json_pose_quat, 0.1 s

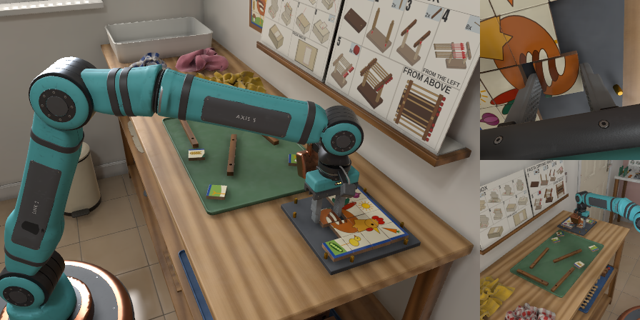R 664 -500 28, 0 0 -100, -96 27 0, 48. Camera 69 -945 646, 51 67 -55, 80 -61 0
{"arm": {"position": [0.664, -0.500, 0.028], "rotation": [0.000, 0.603, -0.798, 0.001], "gripper": 0.048}}

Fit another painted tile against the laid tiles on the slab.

{"arm": {"position": [0.664, -0.501, 0.027], "gripper": 0.052}}
